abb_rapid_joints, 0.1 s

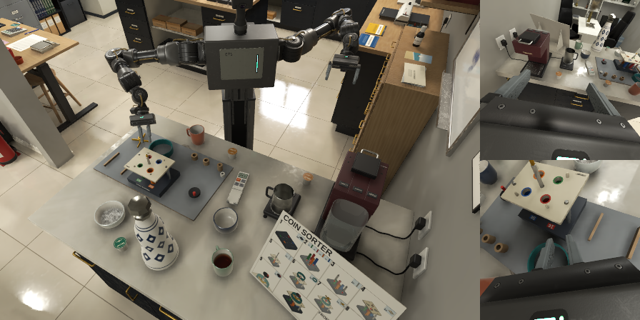R joints 122 104 -125 135 -48 -25 -76, 420 -482 124, 70 7 -71, 10 -99 0, 24. L joints 80 128 -62 144 -24 16 -79, 338 432 361, 84 -41 -36, -46 -88 -8, 110. Torso joints 807. Base. Camera 1453 -108 1090, -67 5 -74, 8 100 0
T_ROB_R: MoveAbsJ [121.5,104.0,-124.9,134.9,-48.5,-25.1,-75.7], vmax, fine, tool0;
T_ROB_R: g_MoveTo 23.9;
T_ROB_L: MoveAbsJ [79.9,128.0,-62.2,144.0,-24.4,15.7,-79.5], vmax, fine, tool0;
T_ROB_L: g_MoveTo 110.0;
Set_torso [806.8];
Set_base [0.0,0.0,0.0];

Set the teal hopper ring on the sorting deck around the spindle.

T_ROB_R: MoveAbsJ [117.3,107.5,-130.8,133.2,-37.5,-26.1,-86.7], vmax, fine, tool0;
T_ROB_L: MoveAbsJ [80.0,127.9,-62.6,143.9,-24.3,15.5,-79.8], vmax, fine, tool0;
Set_torso [808.0];
